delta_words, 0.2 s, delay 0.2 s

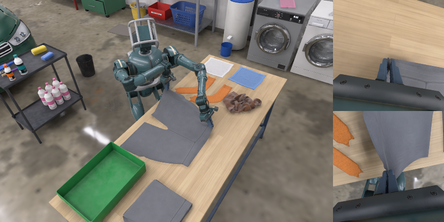R -45 1184 1475, 1 100 -1, -60 0 -80, 3. L 259 1288 1171, 37 89 -27, -59 0 -81, 9. Base. Camera 1350, -3 69 72, 100 4 0

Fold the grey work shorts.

R left 21 up 40 near 30 tipaway 0 close 1 L left 5 up 12 near 6 tipnear 1 tipright 1 close 3 B500500500
